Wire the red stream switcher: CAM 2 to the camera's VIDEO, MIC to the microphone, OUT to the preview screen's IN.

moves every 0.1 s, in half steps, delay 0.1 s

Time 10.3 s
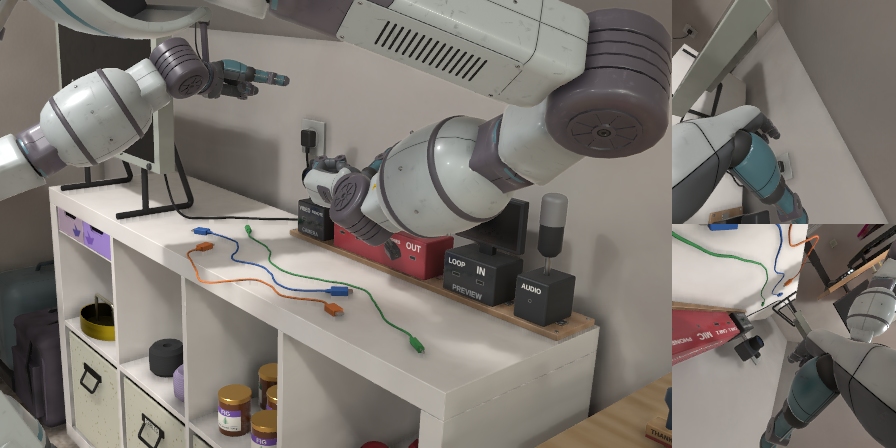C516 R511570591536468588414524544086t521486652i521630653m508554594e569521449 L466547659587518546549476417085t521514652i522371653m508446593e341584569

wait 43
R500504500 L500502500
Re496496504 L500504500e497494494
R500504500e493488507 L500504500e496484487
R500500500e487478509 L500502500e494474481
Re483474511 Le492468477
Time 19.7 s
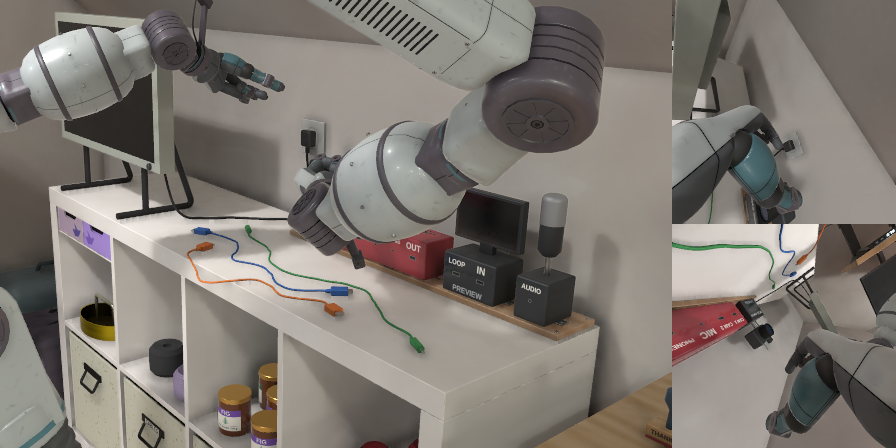C516 R511571591557464574426517565049t522508653i522599648m508554593e553522456 L468549654590537522535466413048t522492653i523402647m508446593e328554576

R497502506511530506500t502511482i502491495 L496522479487540507500t502489482i501509496
R496504504510530507500t502508486i501497499 L495522477490540504500t502491486i501503499
R496502504511528509500t501508493i501496500e461546528 L494524479494542500500t501492492i500503500
R496504504511528509500t500507499i500499500 L492528477499542496500t500494498i500501500
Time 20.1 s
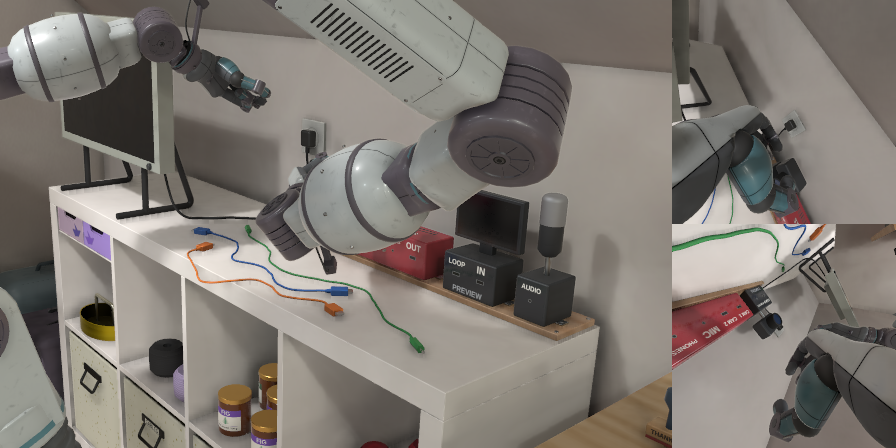C516 R511571592573462556442508581027t524523636i525587635m508554593e546532460 L467553648589544491511458410026t524477636i525414635m508446593e318542584

R497504506511528509500t500502502i501495498m500500498 L489532480504540493500t500499503i501505499m500500499
R497504506511528509500t500496500i500499500m500500499 L489532480509540492500t500504500i500501500m500499500
R497504506511528509500t500499498 L489532480513538491500t500501499m500499500e472450520
R498502504511528509500t500503498m500500501 L489532483517536489500t500496498m500500501
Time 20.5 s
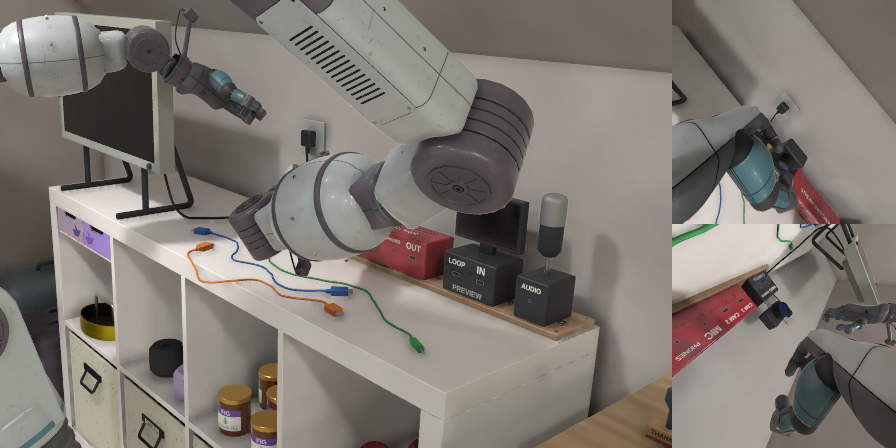C516 R511572592585464538459499591022t524527635i526584634m508554592e538542466 L466559642585542467484461409022t524473636i526417635m508446592e311531588

R498504504511528512500t500505498i500496499m500499500 L488536484520534487500t500497499
R498504504511526512500t501510497i502490496m500500496e454532532 L489534485523532487500t500496499
R497506506511526512500t500501500i500501500m500500501 L488534487526528487500t501495498i501506498m500500498
R498504504514526512500t500500501 L488532487529526487500t500499500i500499500m500500499
